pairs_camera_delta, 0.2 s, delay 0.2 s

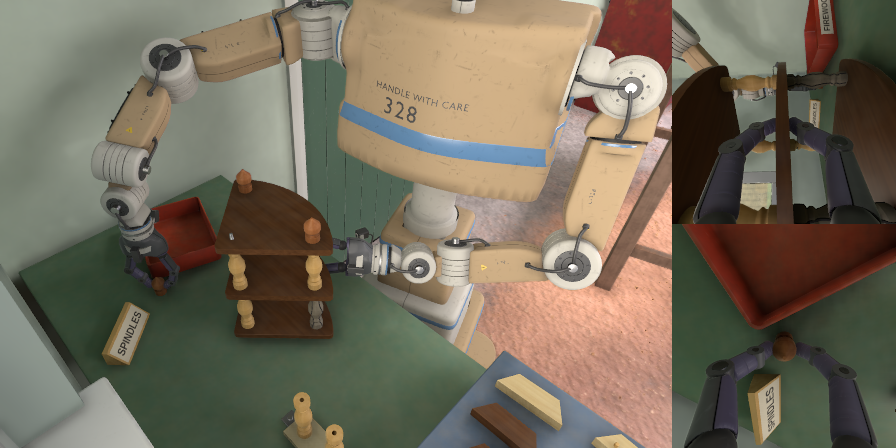R -382 126 1030, 0 75 66, 100 4 -5, 21, tips 0 -18 145, 0 19 146. L -76 57 947, -100 -7 7, -1 76 65, 6, tips 0 11 145, 0 -11 146. Base. Camera 802, 0 -75 -66

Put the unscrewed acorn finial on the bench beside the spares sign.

R: position x=+0 y=+0 z=-1 grip=+1 thumb thumb_x=+0 thumb_y=-2 thumb_z=+0 index index_x=+0 index_y=+2 index_z=+0 | L: position x=+0 y=+0 z=+0 grip=-6 thumb thumb_x=+0 thumb_y=-21 thumb_z=-11 index index_x=+0 index_y=+33 index_z=-20 | base forward=+0 left=+0 turn_left=+0.0
